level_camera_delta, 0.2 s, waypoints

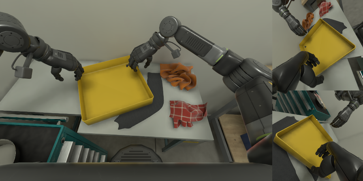R 23 422 425, -7 98 19, -93 0 -36, 40, tips 15 19 125, 21 74 125, 4 74 125, -12 75 122, -27 77 109. L -277 369 311, -35 94 7, -87 -29 -39, 40, tips 15 -20 124, 21 -74 125, 4 -74 125, -12 -75 122, -28 -77 109. Base. Head 0 55. Camera 532, 0 83 56, 100 0 0

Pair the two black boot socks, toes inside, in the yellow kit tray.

R500513499500500500499t500501499i500500500m500500500r500499500 L499544499499505502501t500500500i500500500m500500500r500500500l500500500 B500500500 E500500
